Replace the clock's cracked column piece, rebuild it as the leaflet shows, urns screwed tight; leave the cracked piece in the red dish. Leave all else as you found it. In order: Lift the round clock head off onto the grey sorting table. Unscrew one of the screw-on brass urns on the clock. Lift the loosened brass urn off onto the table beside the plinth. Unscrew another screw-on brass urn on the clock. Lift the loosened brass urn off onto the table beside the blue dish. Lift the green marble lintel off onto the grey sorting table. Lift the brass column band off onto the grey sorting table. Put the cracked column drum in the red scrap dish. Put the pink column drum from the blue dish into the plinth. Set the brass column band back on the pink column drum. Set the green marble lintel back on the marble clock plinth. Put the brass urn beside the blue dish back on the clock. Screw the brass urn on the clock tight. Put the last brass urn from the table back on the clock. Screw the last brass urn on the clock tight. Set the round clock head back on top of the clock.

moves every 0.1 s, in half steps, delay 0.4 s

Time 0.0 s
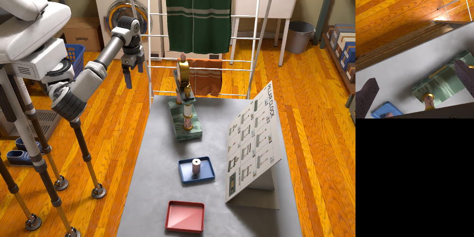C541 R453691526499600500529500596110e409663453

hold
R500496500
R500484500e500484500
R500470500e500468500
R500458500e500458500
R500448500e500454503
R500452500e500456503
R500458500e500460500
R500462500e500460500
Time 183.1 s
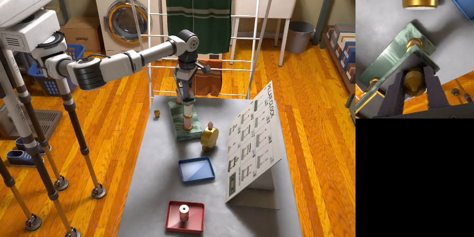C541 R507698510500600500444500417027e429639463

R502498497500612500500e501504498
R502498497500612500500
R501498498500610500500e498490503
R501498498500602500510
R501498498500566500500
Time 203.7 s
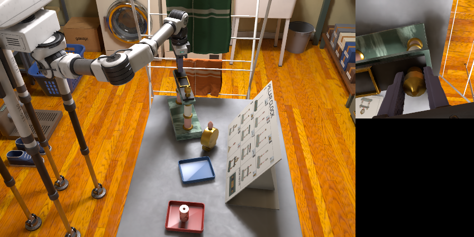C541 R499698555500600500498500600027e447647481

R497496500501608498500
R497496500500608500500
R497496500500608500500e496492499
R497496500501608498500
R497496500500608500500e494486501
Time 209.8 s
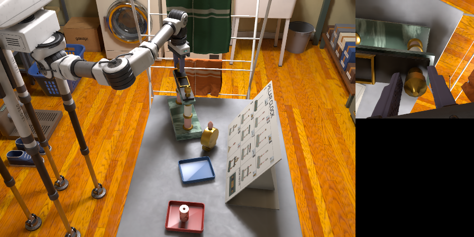C541 R498697555500600500442500582037e448653480

hold
hold
hold
hold
R500500500500508500500
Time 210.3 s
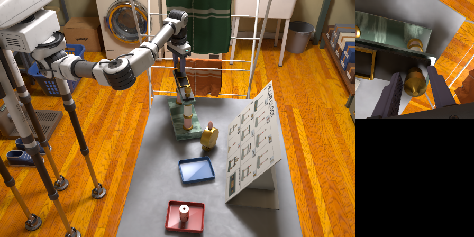C541 R498697555500600500441500581028e448653480

R500500500500546500500
R500500500500588500500
R500500500500608500500
R501500498500610500500
R501500498500610500500
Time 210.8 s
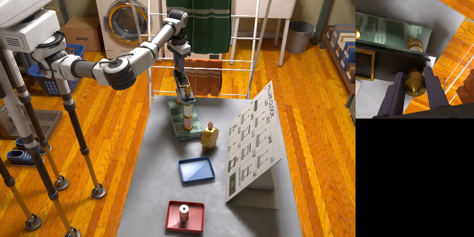C541 R498697555500600500453500588027e448653480

R501500498500610500500
R501500498500612500500
R500500497500612500500
R500500497500612500500
R500500497500610500500
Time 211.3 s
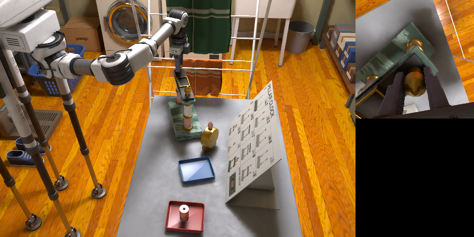C541 R498698555500600500549500587027e447648481

R500500497500610500500
R498500496500612500500
R498500496500612500500e494486498
R498500496500610500500e497496498
R497500498500610500500
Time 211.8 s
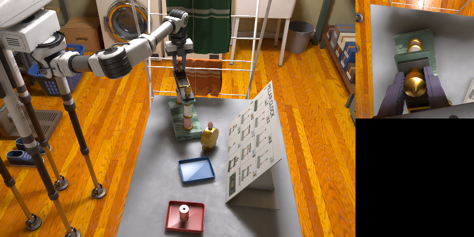C541 R499698555500600500600500503027e446642481

R497500498500612500500e497498498
R495500496500612500500e501508496
R495500496500610500500
R494500498500610500500e500504497
R496500499500612500500e500504497
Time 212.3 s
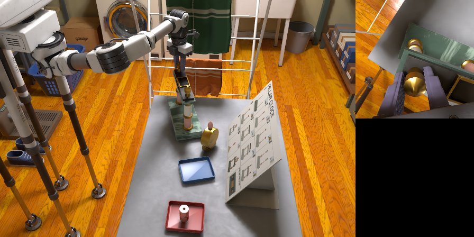C541 R499698555500600500554500416027e445639482

R496498499500612500500
R496498499500610500500e500502497
R496498499500610500500e502508497
R494498501500610500500e498498499
R496498502500610500500e501506498
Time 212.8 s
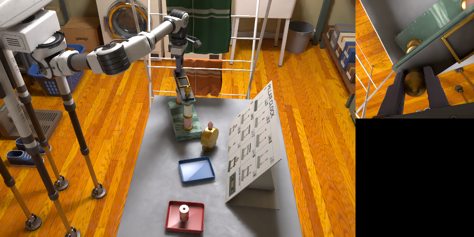C541 R499698555500600500455500411027e445638482

R496498502500610500500
R496498502500610500500
R498498503500604500510
R499498502500566500500
hold
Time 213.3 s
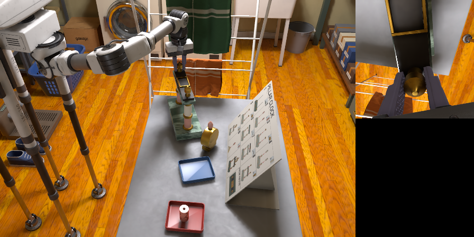C541 R499698554500600500400500492027e445639481

R499498502
R499500502500500500500
hold
hold
R500500500500454500500e505520494
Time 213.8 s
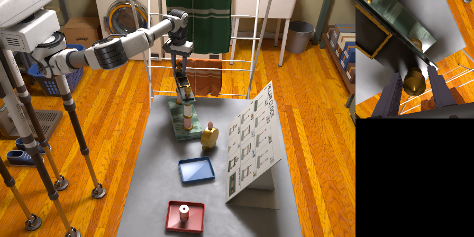C541 R498697555500600500409500540037e444635483

R501500498500408500500
R501502498500390500500
R500500500500390500500
R500500500500390500500
R500500500500390500500
R500500500500390500500
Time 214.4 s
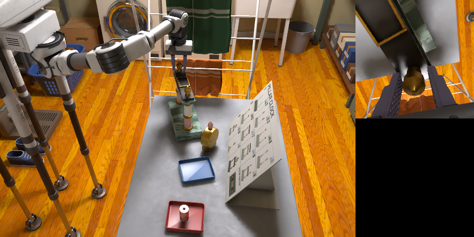C541 R498698555500600500401500488037e445640481

R500500500500388500500
R500500500500388500500e507528498
R500500500500390500500
R500502500500390500500
R501502498500390500500
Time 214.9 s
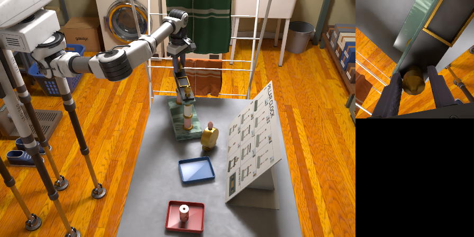C541 R498697555500600500459500409037e447646481

R500500500500388500500
R500500500500388500500
R500500500500390500500
R500500500500390500500
R500500500500390500500e497492498
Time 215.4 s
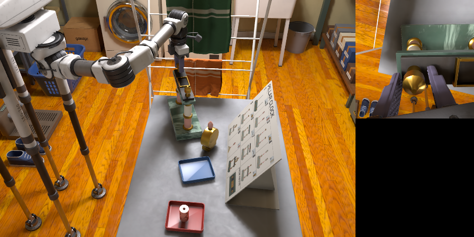C541 R498698555500600500557500418037e448652480

R500500500500388500500
R498500499500388500500
R500500500500390500500
R500500500500390500500e498496499
R500500500500390500500e496484499
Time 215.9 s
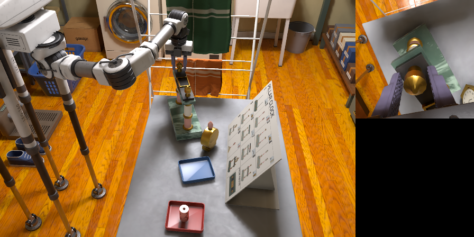C541 R498697555500600500600500506037e448653480

R500500500500390500500
R500500500500388500500
R500500500500388500500
R500500500500390500500e500498500
R500500500500390500500e497482500
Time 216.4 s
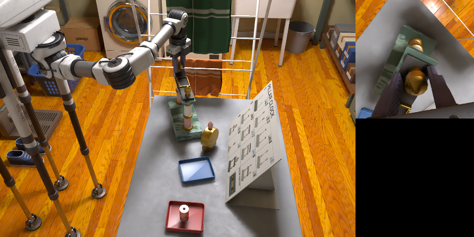C541 R498698555500600500547500588037e448653480

R501500498498396499500
R500500500500434500500
R500500500500476500500
R500500500
R500500500500500500463
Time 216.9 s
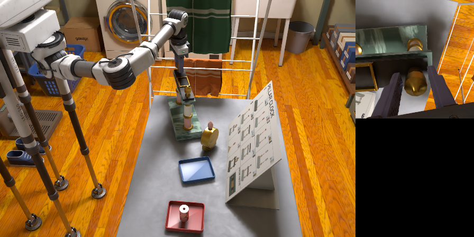C541 R498698555500600500450500587037e448653480

R500500500
hold
hold
hold
hold
R500500500500508500500
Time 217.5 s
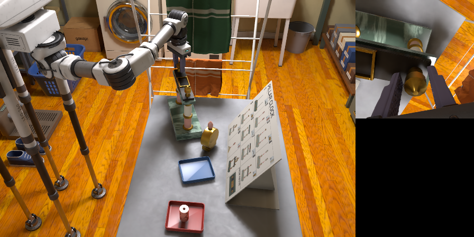C541 R498698555500600500441500581037e448653480

R500500500500546500500
R500500500500588500500
R501500498500608500500
R501500498500610500500
R501500498500610500500
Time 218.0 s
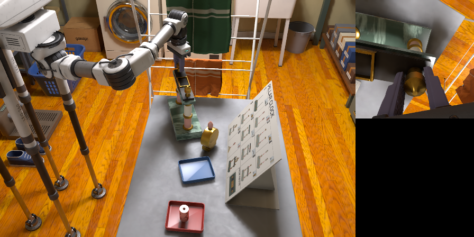C541 R498698555500600500453500588027e448653480

R501500498500610500500
R501500498500612500500
R500500497500612500500
R500500497500612500500
R500500497500610500500
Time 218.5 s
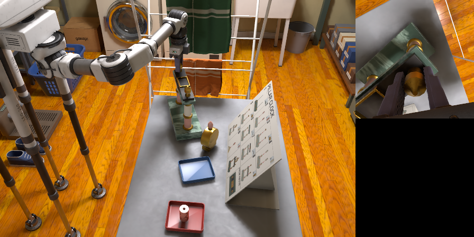C541 R498698555500600500549500587027e447647480

R500500497500610500500
R498498496500612500500
R498498496500612500500e492488497
R498498496501612498500e496500495
R497498498501610498500
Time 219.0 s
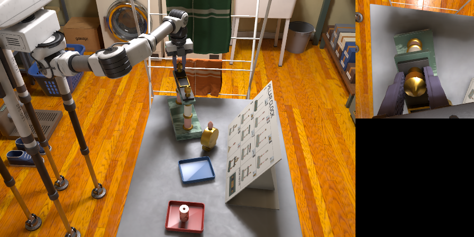C541 R499698555500600499600500503027e446641482

R495498496500610500500e497496498
R495498496500610500500e500504497
R495498496500612500500
R494498498500612500500e500504497
R494498498500610500500
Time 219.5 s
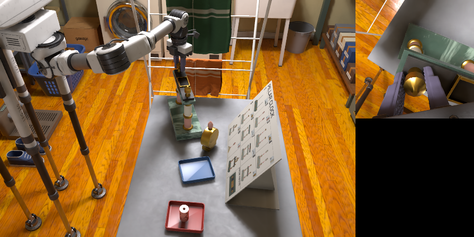C541 R499698555500600500554500416027e445639482

R496498499500610500500e496490499
R494498501500610500500e500504497
R494498501500610500500
R494498501500610500500e498498499
R496498502501612498500e501508496
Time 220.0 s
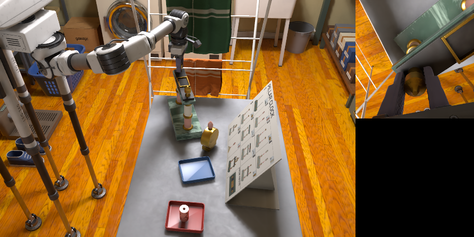C541 R499698555500600500455500410027e445638482

R496498502501612498500
R496498502501610498500
R498498503501602498510e492476504
R498498503501564498500
R499498502501524498500
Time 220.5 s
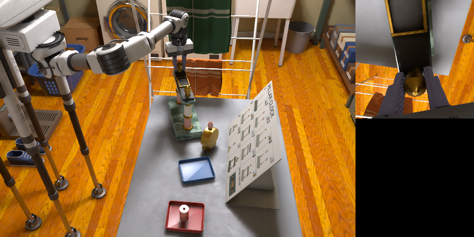C541 R499698554500600499400500492027e445639482

hold
hold
hold
hold
hold
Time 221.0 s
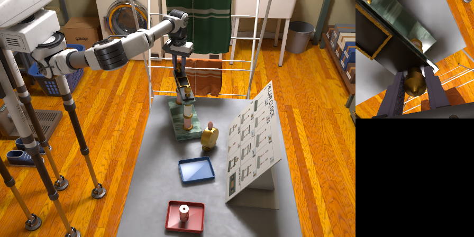C541 R498698554500600500409500541037e444636482

R500500500500454500500
R500500500499408502500
R500500500500390500500
R500500500500390500500
R500500500498390499500e509532494
R502500501498390499500
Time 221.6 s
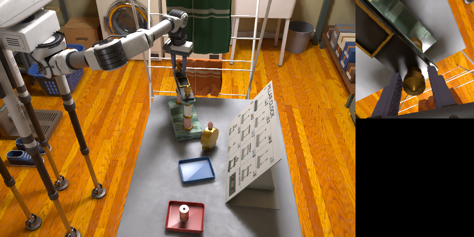C541 R498698554500600500402500519037e444638482

R500502500500390500500
R500500500500388500500
R501500498500388500500
R500500500500390500500
R500500500500390500500
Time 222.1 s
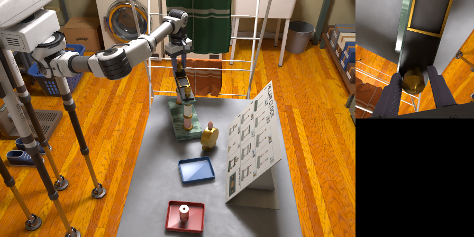C541 R498698555500600500433500426037e447645481

R498500499500390500500
R500500500500390500500
R500502500500388500500e508524503
R500502500500388500500
R500500500500390500500
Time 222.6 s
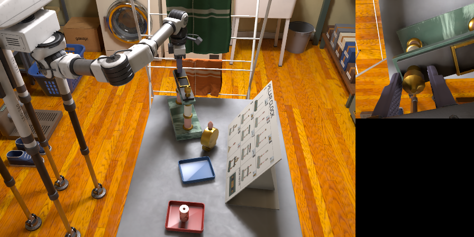C541 R498697555500600500529500404037e448650480

R500500500498390499500e497486500
R500500500500390500500
R500498500500390500500
R500500500500388500500
R500502500500388500500e502504501
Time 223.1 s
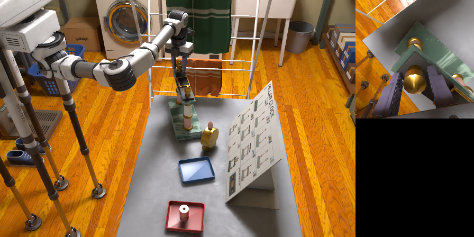C541 R498698555500600500597500475037e449653480

R500500500500390500500e496484499
R500498500500390500500
R498500499500388500500
R500500500500388500500
R501500498500390500500e498494499
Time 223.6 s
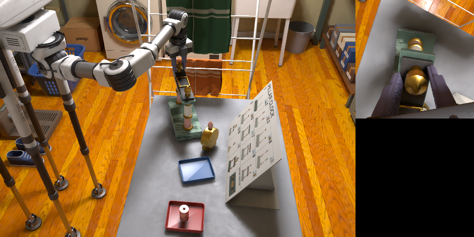C541 R498698555500600500571500570037e448653480

R502500501500390500500e497482500
R500500500498396499500
R500500500500434500500
R500500500500476500500
hold
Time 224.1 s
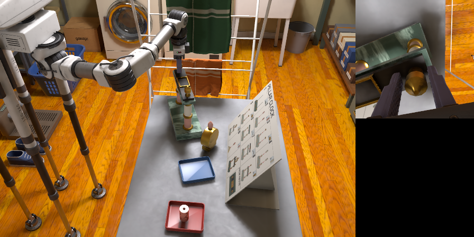C541 R498697555500600500477500597037e448652480

R500500500500500500463
R500500500
hold
hold
hold
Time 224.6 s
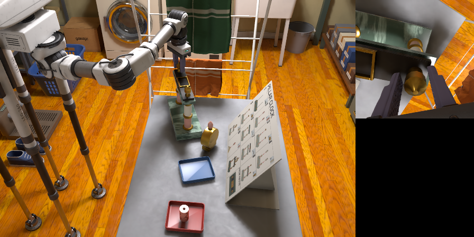C541 R498697555500600500441500581037e448653480

hold
R500500500500508500500
R500500500500546500500
R500500500500586500500
R501500498500604500500
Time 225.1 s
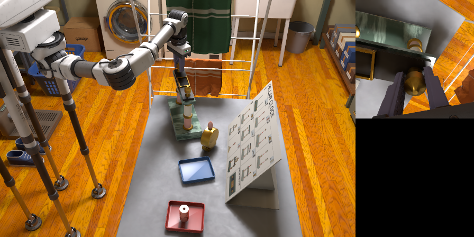C541 R498697555500600500441500581027e448653480

R501500498500606500500
R501500498500608500500
R501500498500608500500
R501500498500608500500
R500500497500608500500
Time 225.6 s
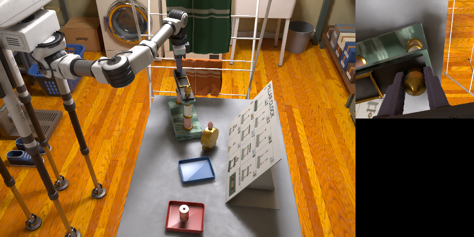C541 R498698555500600500508500600027e448650480

R500500497500610500500
R500500497500610500500
R500500497500608500500
R498500496500608500500
R498500496500608500500
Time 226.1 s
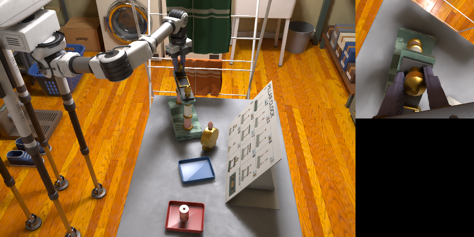C541 R498698555500600500589500546027e446644481

R498500496500610500500e497496498
R498500496500610500500
R497500498500604500500
R498500499500566500500
R498500499500526500500
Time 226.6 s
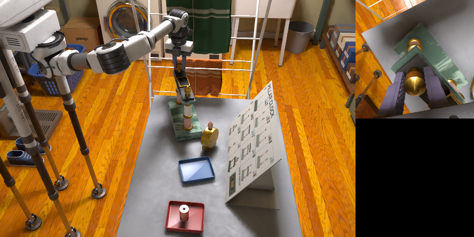C541 R499698555500600500587500451027e445639482

R500500500
hold
R500500500500504500523
hold
R500500500500502500500
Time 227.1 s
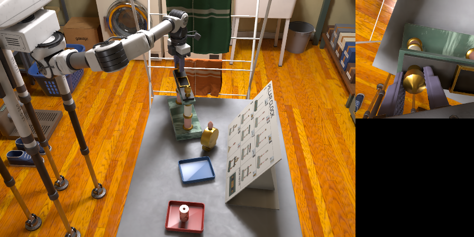C541 R498698555500600500555500416027e444637482

hold
hold
hold
hold
hold
R500486500e504514498
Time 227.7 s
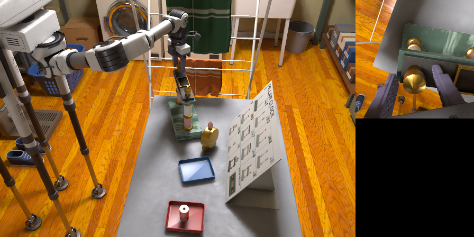C541 R498698555500600500553500416050e444637482

R500470500e507520498
R500456500e502504501
R501448498e498486506
R514452491
R529468479500500500518
R552482459
